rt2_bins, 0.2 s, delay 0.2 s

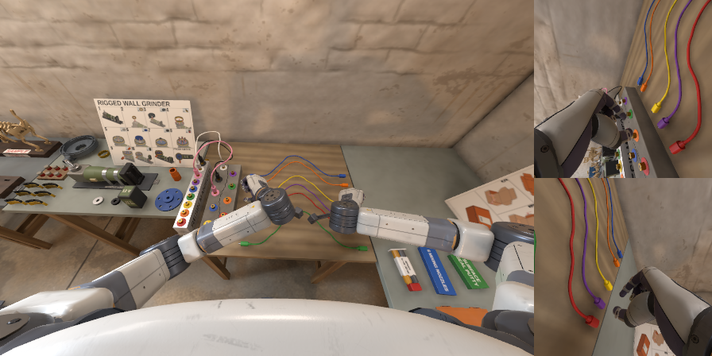R 451 -323 65, 3 -62 -79, 99 -9 10, 10, tips 15 29 124, 15 65 125, 7 43 74, -10 40 66, -21 39 59. L 479 71 112, 14 62 -77, -99 8 -11, 10, tips 15 -29 124, 15 -65 126, 6 -44 74, -10 -40 66, -21 -39 60. Base. Head 0 52. Camera 127 -1 655, 62 0 -78, 0 -100 0

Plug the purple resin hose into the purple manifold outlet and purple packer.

0 128 128 123 127 131 128 227 128 128 128 128 128 128 128 128 128 128 128 128 128 128 128 127 128 113 129 133 128 227 128 128 128 128 128 128 128 128 128 128 128 128 128 128 128 128 128 128 128 128
